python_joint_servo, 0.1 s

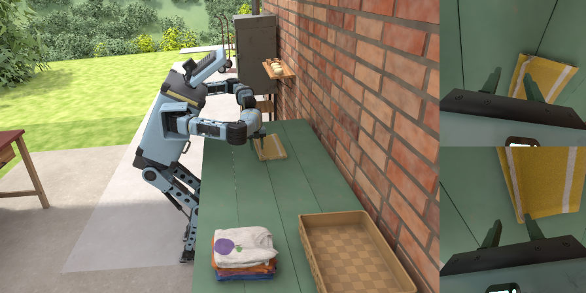R joints 117 34 -94 109 -96 86 -16, 477 -128 850, 4 -1 -100, 100 2 4, 48. L joints 116 30 -93 109 84 -87 -9, 465 96 849, 3 1 -100, 100 3 3, 48. Torso joints 368. Base. Camera 332 -1804 1717, -4 89 -45, 100 0 -9
right.servo_j([2.043, 0.601, -1.636, 1.908, -1.677, 1.492, -0.275])
right.gripper.move(0.048)
left.servo_j([2.023, 0.517, -1.615, 1.903, 1.459, -1.517, -0.153])
left.gripper.move(0.048)
torso.move(0.368)
base.move(0.000, 0.000, 0.000)

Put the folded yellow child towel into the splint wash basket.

right.servo_j([2.039, 0.582, -1.642, 1.879, -1.723, 1.472, -0.296])
right.gripper.move(0.053)
left.servo_j([2.020, 0.505, -1.624, 1.888, 1.399, -1.499, -0.131])
left.gripper.move(0.051)
